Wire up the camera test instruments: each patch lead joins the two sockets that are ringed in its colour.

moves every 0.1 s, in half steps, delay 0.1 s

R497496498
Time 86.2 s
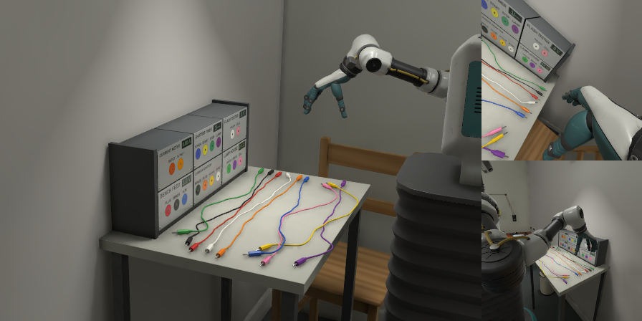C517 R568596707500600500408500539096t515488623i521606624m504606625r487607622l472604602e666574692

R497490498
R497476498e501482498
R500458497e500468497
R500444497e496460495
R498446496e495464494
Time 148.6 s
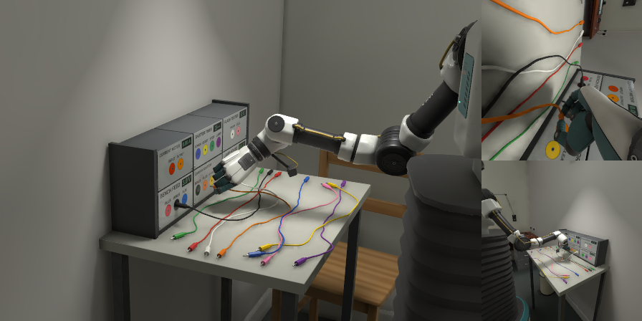C517 R489635642433563539462515409001t517535606i519557608m507545564r490543556l478541551e600597611

R497496500502498501500
R495496504
R491496505502498504500
R488498506502498504500
R488496506
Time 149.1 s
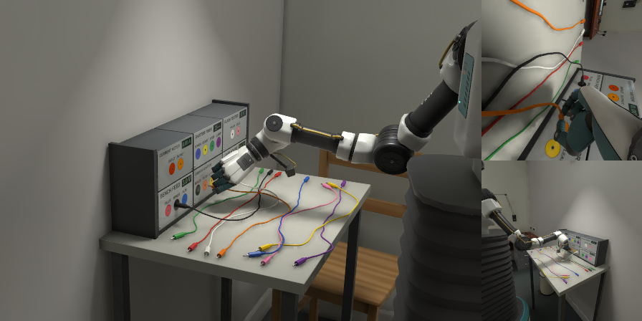C517 R487636643431562539463516409001t517535606i519557608m507545564r490543556l478541551e598596612

R489496501
R493496499
R496496499
hold
hold
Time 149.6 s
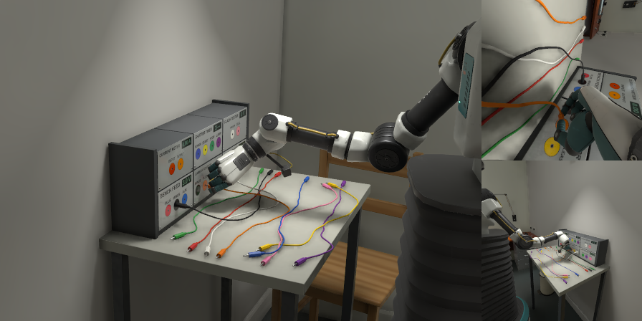C517 R485635644431561538463516408001t517535606i519557608m507545564r490543556l478541551e595594611

Ri501494496
Rt501503499i501495497
hold
R498496499t500506498i501494497
R496496499i501493496m500500499
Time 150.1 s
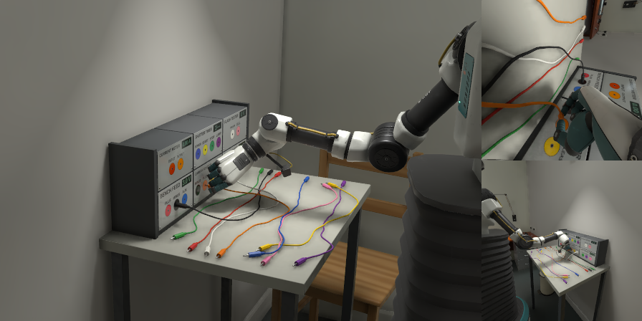C517 R485636644431562538463516408001t517535606i519557608m507545564r490543556l478541551e595594611

R493496499t500507497i501492496
R492496501t501509496i502491495
R490496503t501510495i502490494
Rt501512494i502489493
Rt501513494i503487493
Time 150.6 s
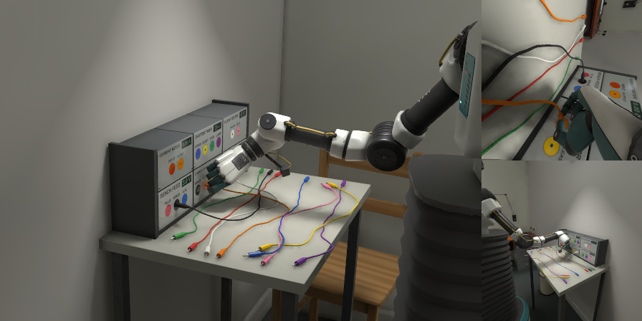C517 R483635644431561538463516408001t518535606i519557607m507545563r490543556l478541551e593594611

Rt501515493i503486492
hold
Rt501515492i503486491
Rt500511494i502489493
R498496499t500504498i501496498
R502496497t500499500i500501500
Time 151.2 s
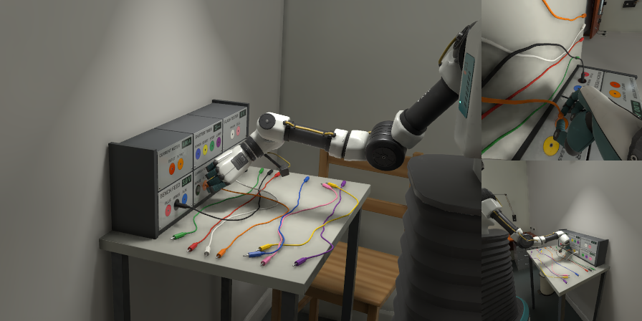C517 R483635644431561538463516408001t518535606i518557608m507545563r490543556l478541551e593594611

R506496495t500497500i500503500
R513498493t500497500
R523500487t500498500
R532502485t499505500i500495500m500499511r500497510l501498508
R529500485t500505500i500495500
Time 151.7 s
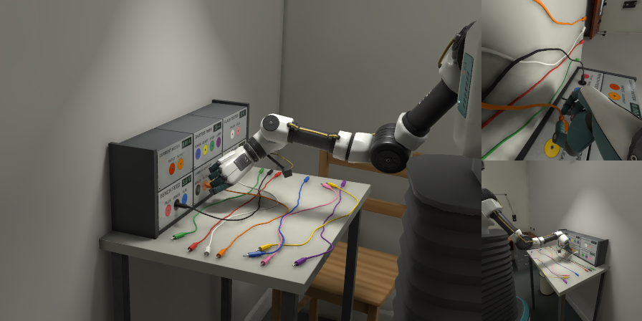C517 R487636643431561539463516408003t518533606i518559608m507544566r490541559l479540553e598596611

R521498489i500495500
Rt500502500i500495500
R502498497t500502500i501496500
Rt500502500i501495499
R498496499t500504500i501495499
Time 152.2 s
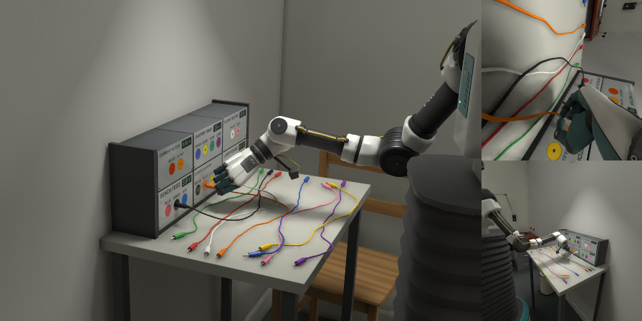C517 R490636642431561539463516408000t518537607i519552608m507544574r490540566l479539559e601597612

R497496500t500505499
R494494501t500502498i500498498
R490494503t500507495i501493495m500500498r500501498l500500499
R485494503t501512493i502489492m500500497r500500497l500500497
R482494504t501513493i502488492m500500497r500500497
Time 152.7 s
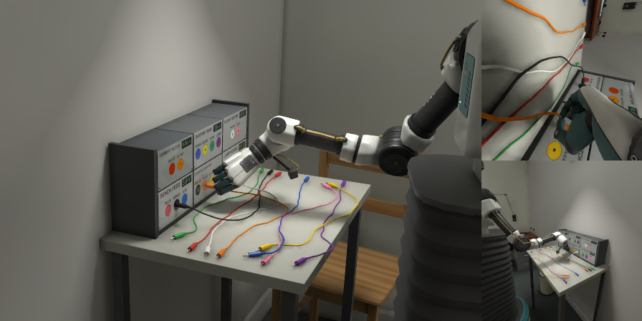C517 R489636642431562538463516408000t518538606i519551607m507544572r490540564l479539558e600597611

R479492504m500500497r500500497l501500497
R477492507m500500497r500500497
R474492508m500500497r500500497l500501498
Rm500500497r500500497l500500498
Ri501489494m500500497l500500498
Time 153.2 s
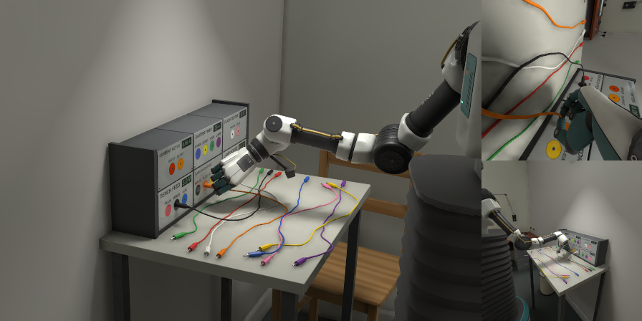C517 R487636643432562538463516408000t519538605i520551606m507544567r490540560l479540554e597596611

Rm500500497r500501497l500501498
Rm500500497l500501498
Rm500501498
R488494503t500511496i501491496
R498496499t500504499i500499499m500499504r500499502l501499503
R502496497t499497501i498508501m500500506r500499506l501498507
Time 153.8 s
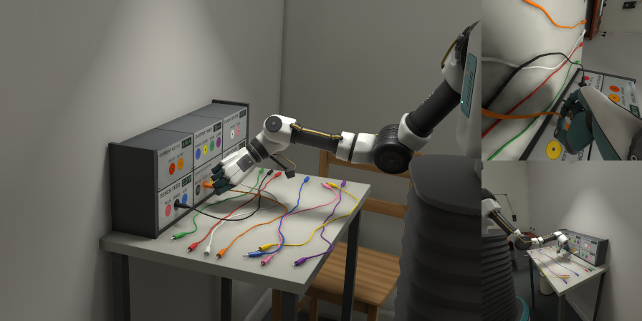C517 R487636642431562538463516408000t518538605i520551606m507545563r490541557l479541552e598596611

R505496496t499494501i498510501m500498508l500499506
R504492495t499493501i498510501m499500507
R505488494i499505501m500500502r500500502l500500502
R506478495499502502500i500501500m500500502r500500502
R511466493499508502500t500500501m500500502
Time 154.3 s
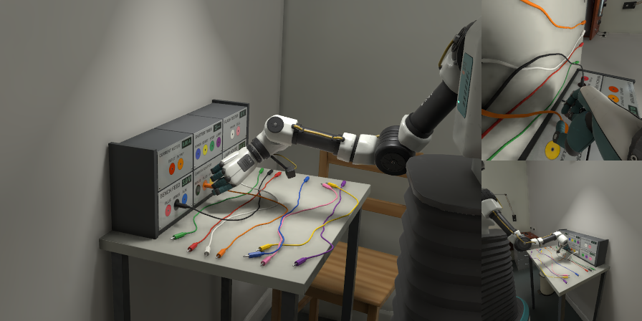C517 R488635642431561538463516408006t517532606i518563608m506544572r490540564l479539559e600597612

R516460499496516502500t500501500r500500502
R523460510495524504500
R529468528492530504500
R534478541492536504500
R535488550491538505500
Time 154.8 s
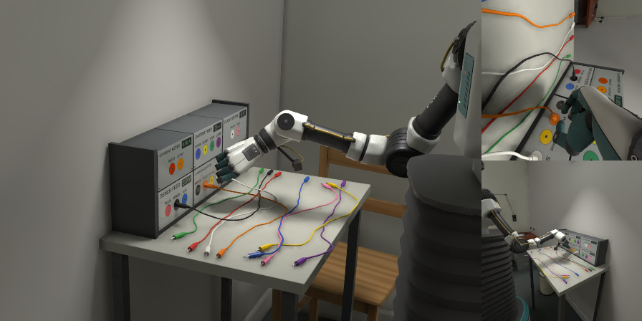C517 R493627646437562547447510416005t517532606i518562608m506543574r491540566l479539559e608598614

R538494555491540505500
R539496558491540505500
R537498557491540505500
R536500555491540505500
R537500557492540504500
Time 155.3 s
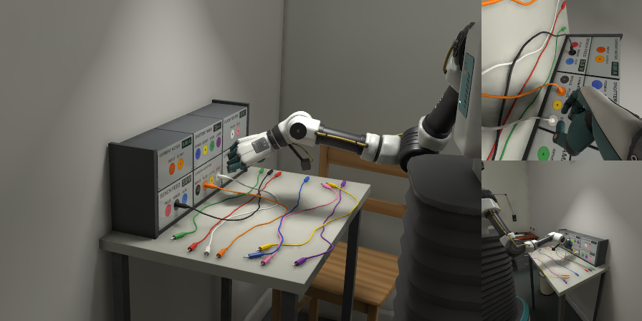C517 R503627661454565561421501438005t517532606i518562608m506543575r491540566l479539559e617598617

R537500557492540504500
R537502557491540505500
R537504557491540505500
R537504557492540504500
R537504557492540504500
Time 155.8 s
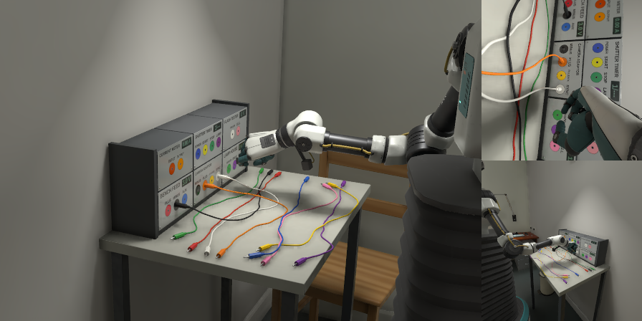C517 R513628676473568568405494469005t517532606i518562608m506543575r491540566l479539559e620597620

R536504555492540507500
R537506557492542507500
R537506557491542505500
R537506557491540505500
R537508557491540505500
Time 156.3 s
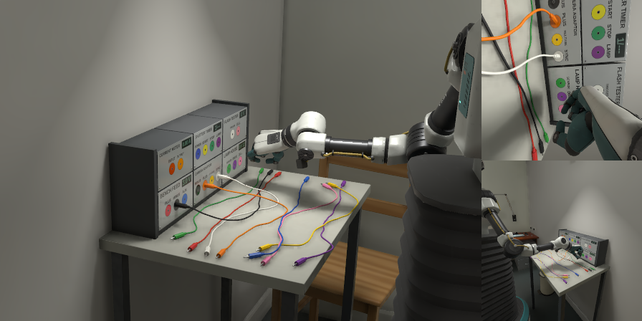C517 R522631691494573568401488503005t517532606i518562608m506543575r491540566l479539559e620595622

R538512555492540504500
R537512554492540504500
R532518547492536504500
R526522538492534504500
R517524523493526502500
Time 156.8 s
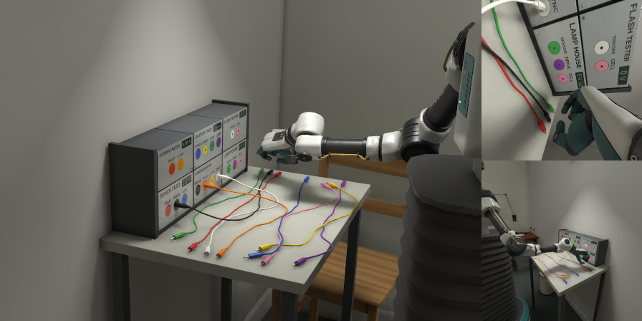C517 R532635704512579561408486536005t517532606i518562608m506543575r491540566l479539559e614593623

R509520512496518502500
R503512502499510502500
hold
hold
hold
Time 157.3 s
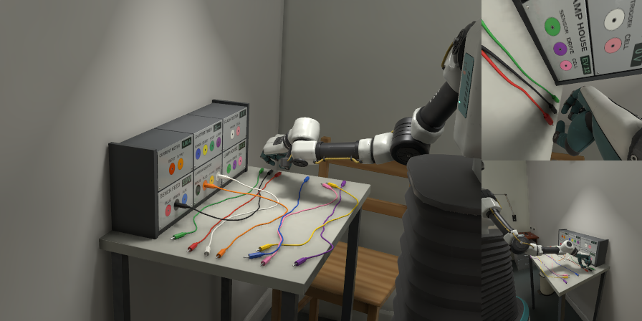C517 R534640707518580557413486547005t517532606i518562608m506543575r491540566l479539559e611593622

hold
R501506498
R500516497
R500528497
R500530497
R502524497
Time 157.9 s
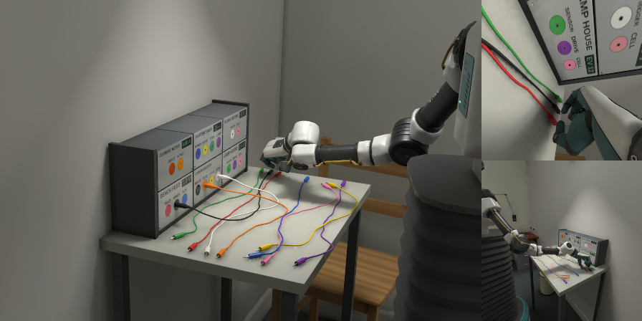C517 R533644707518580557413486547005t517532606i518562608m506543575r491540566l479539559e608594620

R502514497
hold
hold
R501500498
Rt500504500i500496500
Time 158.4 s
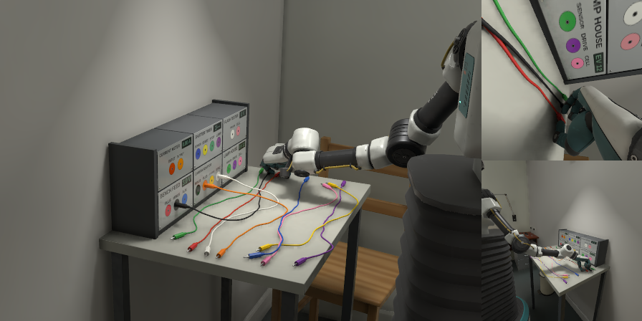C517 R534647706518580557413486547005t517532606i518562607m506543575r491540566l479539559e608594620

hold
Ri500496501
Rt500502500i500496500
Ri500495500
Rt500497500i500499500
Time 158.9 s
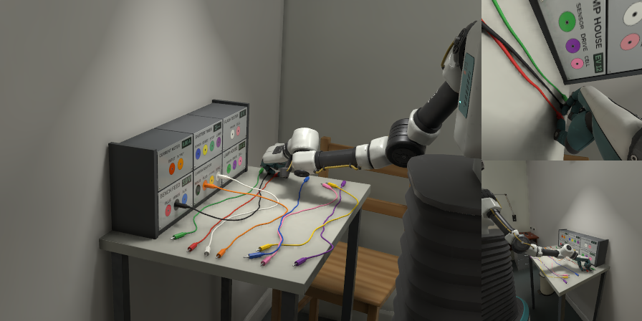C517 R533647707517580557413485547000t517536607i518558608m506543574r491540566l479539559e607594620

Rt501500498i501498498m500500499r500501499
Rt501503498i501496497m500500497r500500497l500500498
Rt501504498
Rt501505498i501495498m500500497r500500497l501500497
R504500495i501494498m500500497r500500497
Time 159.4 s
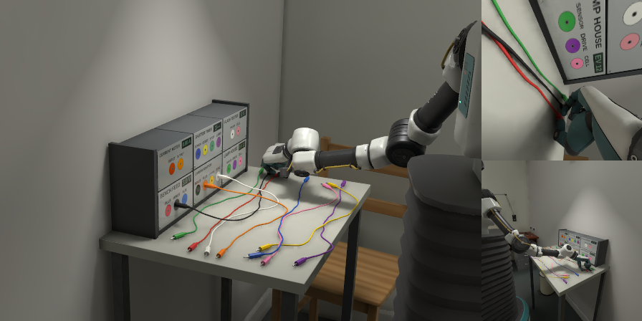C517 R533647707517580557413485547000t518535606i519557607m506543572r491540563l479539557e607594620

R506498495t500506498m500500497r500500497l501501498
R515498494m500500497r500500497l500500498
R523498490i501494497m500500497r500500497l500500498
R526500490
R520500490t501505497m500500497r499501498l500501498
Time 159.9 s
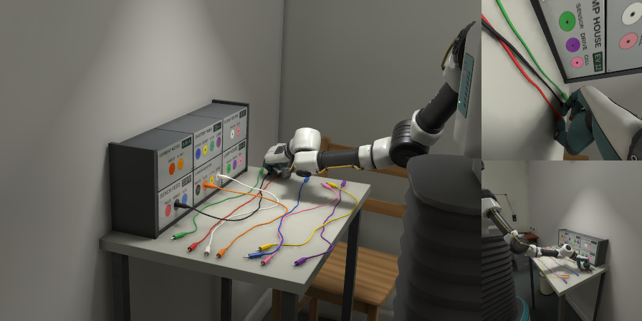C517 R536647705518580557413486547000t517536606i518557608m506544567r491540559l479539554e612595620

R515502494
hold
R505502496t500503499i500497499
Rt500500501i500499500m500500501r500500501l500499501
Rt500498500i500502500
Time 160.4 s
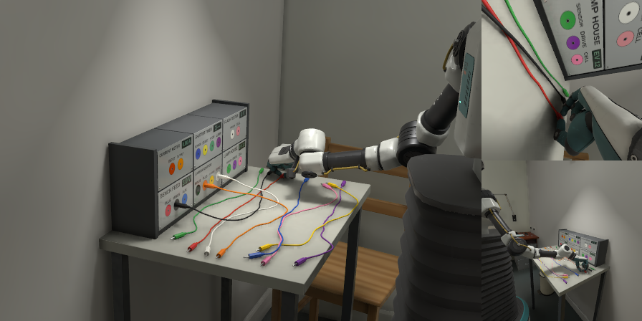C517 R538647705517580557413486547000t517536606i518557608m506544564r490540557l479540552e614595620

Rt500495501i499504500
Rt500495502i499504500
Rt500497500i500503500
hold
hold
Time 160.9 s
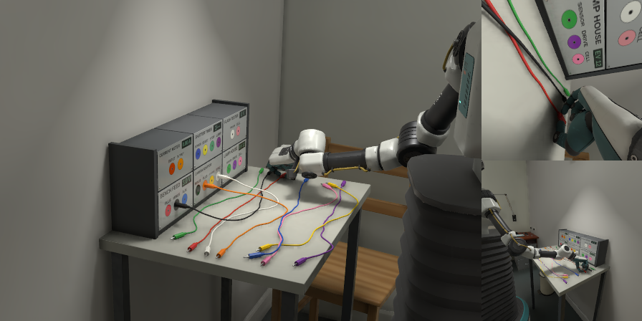C517 R538647705518580557413486547006t517532606i518562608m506544565r490540558l478539553e614595620

Rt501499500
hold
Rt501499501
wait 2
R501496498504502495500t501499501
R501498498509502492500
R498500499514504485500
R500500500519504479500
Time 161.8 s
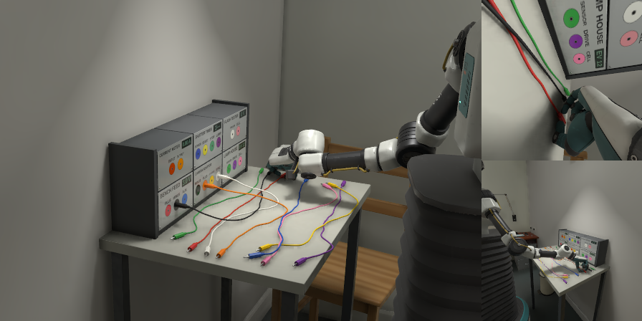C517 R538647705521577560413488547007t517531606i518562608m506544565r490540558l478539553e612596619

R498502499521504476500
R501502498521504476500
R501502498516504482500
R501500498513502487500
R501500498
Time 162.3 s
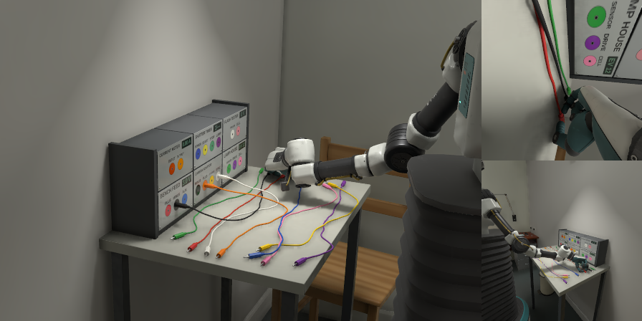C517 R539647705536563569413496549006t517531606i518562608m506544565r490540558l478539553e604596615

R501500498502500497500
hold
Rt501504501i500495500m500500509r500500508l501500506
hold
Rt501504500i501495500
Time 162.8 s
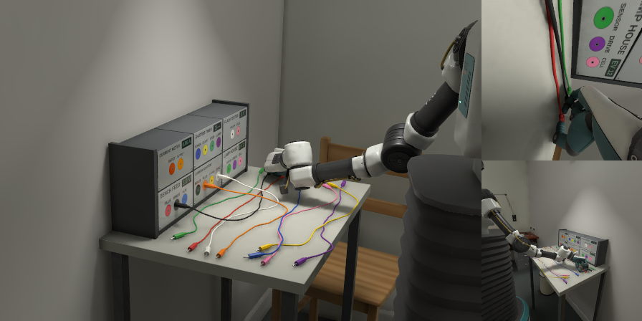C517 R539647705538560570413497549003t517533606i518560608m507543571r490540563l479539557e604596615

Rt501501500i501495500
Rt501499499i500498499
Rt501502498i501497497m500500498r500500498l500500499
Rt501505497i501495496m500500497r500500497l500500497
Rm500500497r500500497
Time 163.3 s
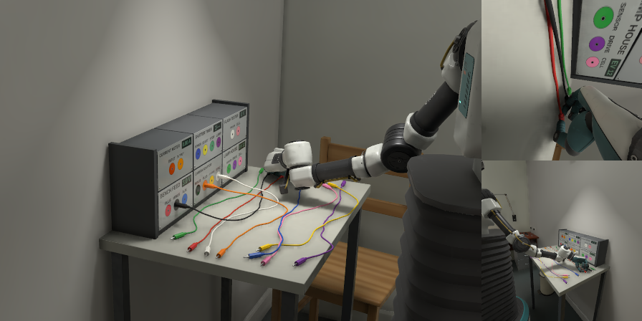C517 R538647706537560571413497549001t517534606i519557607m507544573r490540565l479539559e604596615

Rt501505498i501494498m500500497r500500497l501500497
Rm500500497r500500497
Rm500500497r500500497l501501498
Rm500500497r500500497l500500498
hold
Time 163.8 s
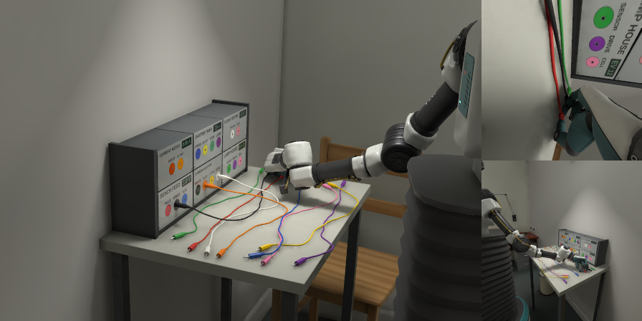C517 R538647705537560571413497549001t517535606i519557608m507544567r490540559l479540554e604596615

Rm500500497r500501497l500500498
R502498497t501508497i501492496m500500497l500501498
R502494497t501508496
R502480497500496500500t501509496i501491495m500501498r499501499l500501499
R503460500501492498500t501508497i501492496l500501499
R501438498501484498500t501505498i501495498m500501499r500501499
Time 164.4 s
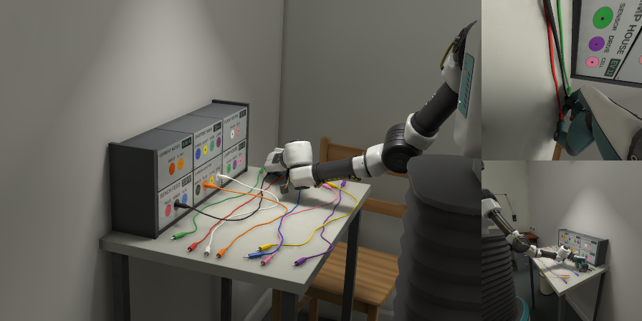C517 R538645705536560571412497548001t517535606i518557608m507544563r490541557l478541551e607596616

R501420496501476496500t501504498r500502499
R496414489501470496500
R488420480501466493500r500501500
R476434466501464493500i501496498m500500501l500500501
R463446453501462493500
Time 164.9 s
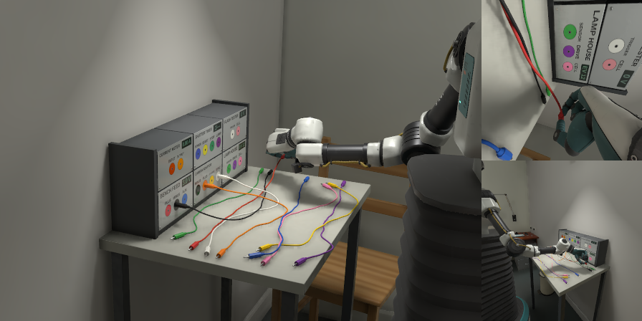C517 R536627703521559578403500526001t518534606i519557608m507545563r490543556l478542551e620594623

R456460443501460496500
R452466438501460493500
R450470434501460493500t500505498i500495497
R448472430501460493500t500504498i500496498
R448476427499460494500t500505498i501495497m500500499l501500500
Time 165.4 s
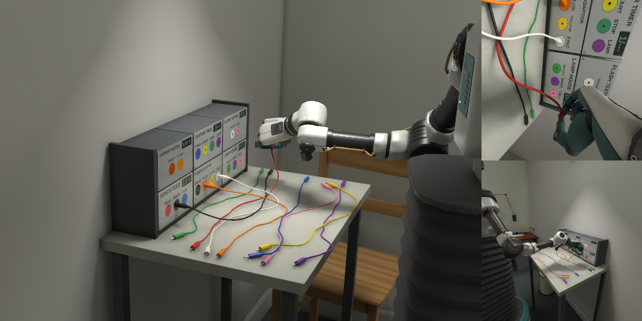C517 R524619689497557582400506492001t517534606i518557608m507545564r490543556l478542552e622595622

R448478424499458494500t500506497i501494497
R447480418501458493500t501507497i502493496l500500499
R447484416501460493500t501508496i502492495
R445488411501462493500t501509496i501491495
R446490410499462494500i501491495
